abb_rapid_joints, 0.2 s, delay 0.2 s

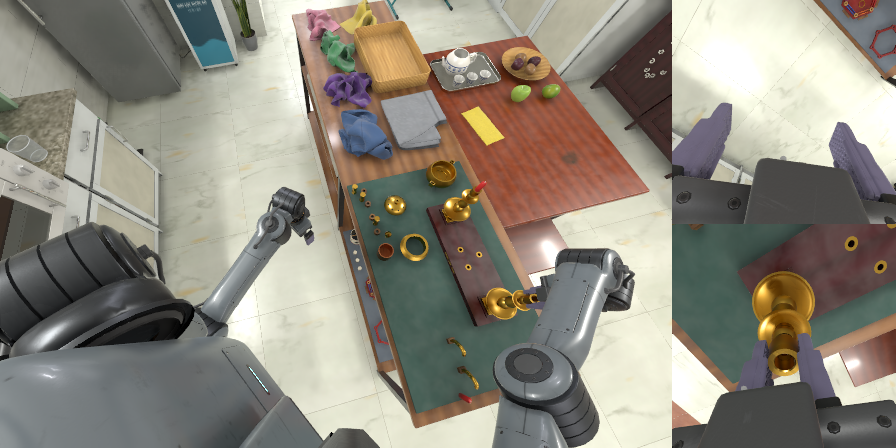R joints 59 -7 27 24 69 -61 152, 635 -292 239, 0 0 -100, 74 67 0, 27. L joints -17 -4 16 111 5 -94 -21, 318 337 165, 0 0 -100, 0 -100 0, 94. Torso joints 669. Base. Camera 199 40 976, 25 26 -93, 72 -70 0
T_ROB_R: MoveAbsJ [59.0,-7.0,27.2,23.7,69.3,-61.2,151.9], vmax, fine, tool0;
T_ROB_R: g_MoveTo 26.8;
T_ROB_L: MoveAbsJ [-16.6,-4.5,15.9,111.3,4.9,-94.1,-21.4], vmax, fine, tool0;
T_ROB_L: g_MoveTo 94.0;
Set_torso [668.9];
Set_base [0.0,0.0,0.0];

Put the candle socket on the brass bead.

T_ROB_R: MoveAbsJ [59.0,-6.9,27.3,23.5,68.8,-61.1,152.4], vmax, fine, tool0;
T_ROB_R: g_MoveTo 41.8;
Set_base [0.1,-0.1,0.0];
